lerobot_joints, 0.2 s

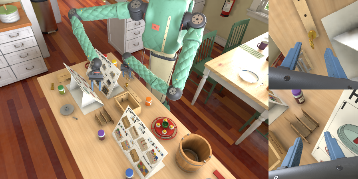R joints 61 73 -93 125 29 -38 -126, 653 -327 998, 61 29 -74, 42 -91 0, 46. L joints 54 6 -100 119 52 -97 -42, 330 -210 933, 0 1 -100, 40 -92 -1, 49. Torso joints 889. Base. Camera 1440 302 2053, -64 -25 -73, -41 91 5
{"right_j1.pos": 60.6, "right_j2.pos": 73.5, "right_j3.pos": -93.0, "right_j4.pos": 125.1, "right_j5.pos": 28.6, "right_j6.pos": -37.5, "right_j7.pos": -126.4, "right_grip.pos": 41, "left_j1.pos": 53.6, "left_j2.pos": 5.7, "left_j3.pos": -100.2, "left_j4.pos": 119.1, "left_j5.pos": 51.6, "left_j6.pos": -96.7, "left_j7.pos": -42.1, "left_grip.pos": 44, "t1.pos": 888.7, "forward.pos": 0.0, "left.pos": 0.0, "turn_left.pos": 0.0}

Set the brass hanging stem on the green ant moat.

{"right_j1.pos": 60.6, "right_j2.pos": 73.5, "right_j3.pos": -93.0, "right_j4.pos": 125.1, "right_j5.pos": 28.6, "right_j6.pos": -37.6, "right_j7.pos": -126.4, "right_grip.pos": 41, "left_j1.pos": 53.1, "left_j2.pos": 5.9, "left_j3.pos": -100.9, "left_j4.pos": 118.6, "left_j5.pos": 50.7, "left_j6.pos": -95.9, "left_j7.pos": -42.3, "left_grip.pos": 44, "t1.pos": 888.7, "forward.pos": 0.1, "left.pos": 0.1, "turn_left.pos": 0.0}
